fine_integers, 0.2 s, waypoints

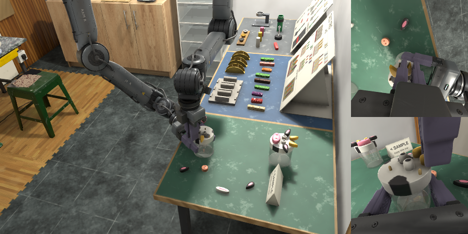R 361 79 42, 84 48 -24, 50 -87 -1, 71. L 377 39 103, 0 0 -100, -88 -47 0, 12. Base. Camera 1169 -88 806, -79 8 -61, 17 98 -9
36051,7884,4223,-21744,-5682,-16939,7078,37670,3881,10293,-26882,16159,16,1169,0,0,0

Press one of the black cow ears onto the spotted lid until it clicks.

36041,7921,4195,-21722,-5790,-16976,6615,37578,3935,10693,-26889,16185,-68,0,-4,18,1
